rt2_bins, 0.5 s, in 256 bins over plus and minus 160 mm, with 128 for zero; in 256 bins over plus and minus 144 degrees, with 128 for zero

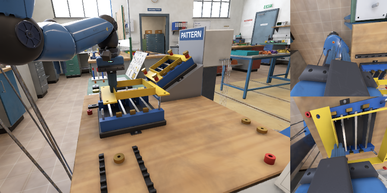R 320 -132 141, 0 -1 -100, 82 -58 0, 3. L 335 299 173, 1 0 -100, 64 -77 1, 22. Base. Camera -64 -588 313, 74 58 -34, 60 -80 -4

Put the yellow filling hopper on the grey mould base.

0 118 137 121 128 128 128 255 128 128 128 128 128 128 196 128 128 128
